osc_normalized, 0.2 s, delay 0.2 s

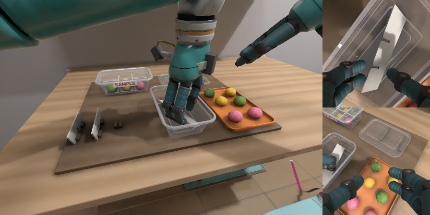R 452 -291 144, 52 36 -78, 57 -82 1, 37, tips 0 -27 146, 12 26 147, -12 26 147. L 414 -133 46, 5 -3 -100, 60 -80 5, 30, tips 0 24 145, 12 -23 147, -12 -23 147. Base. Head -14 36. Camera 192 -22 232, 78 -20 -59, -25 -97 0

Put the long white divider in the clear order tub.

[0.000, 0.000, 0.000, 0.000, 0.000, 0.000, 0.42, 0.000, 0.000, 0.000, 0.000, 0.000, 0.000, 0.000, 0.000, 0.000, 0.000, -0.001, -0.024, 0.000, 0.000, 0.000, 0.52, 0.000, 0.000, 0.000, 0.000, 0.000, 0.000, 0.000, 0.000, 0.000, 0.000, 0.000, 0.000, 0.000, 0.000]
